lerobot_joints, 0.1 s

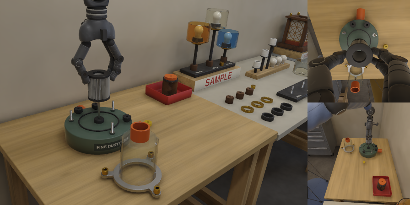R joints 116 12 -123 78 -70 31 -87, 895 -30 1008, -1 0 -100, -48 -88 1, 63, tips 0 -43 176, 15 43 178, -15 42 178. Torso joints 635. Camera 387 713 1345, 35 -83 -43, -91 -42 7
{"j1.pos": 116.3, "j2.pos": 11.6, "j3.pos": -122.8, "j4.pos": 77.7, "j5.pos": -69.5, "j6.pos": 31.2, "j7.pos": -87.3, "grip.pos": 41, "thumb_x.pos": 0.0, "thumb_y.pos": -42.9, "thumb_z.pos": 176.4, "index_x.pos": 15.2, "index_y.pos": 43.1, "index_z.pos": 178.2, "middle_x.pos": -15.2, "middle_y.pos": 42.2, "middle_z.pos": 177.7, "t1.pos": 635.5}

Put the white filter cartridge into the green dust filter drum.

{"j1.pos": 112.7, "j2.pos": 12.5, "j3.pos": -122.0, "j4.pos": 78.7, "j5.pos": -68.0, "j6.pos": 26.8, "j7.pos": -86.2, "grip.pos": 32, "thumb_x.pos": 0.0, "thumb_y.pos": -32.0, "thumb_z.pos": 174.5, "index_x.pos": 15.2, "index_y.pos": 33.6, "index_z.pos": 177.1, "middle_x.pos": -15.2, "middle_y.pos": 34.4, "middle_z.pos": 176.7, "t1.pos": 635.4}
